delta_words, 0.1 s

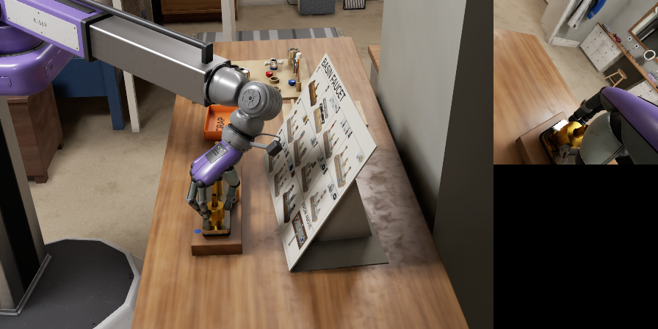R -90 738 1025, 0 100 3, -90 1 -43, 34, tips 15 22 122, 23 71 123, 7 72 123, -8 29 64, -18 31 57. Camera 824, -2 53 85, 100 4 0

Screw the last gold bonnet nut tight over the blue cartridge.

R up 1 away 2 ccw 26 open 10t500494500i500507500m500506500r500500503l500500502
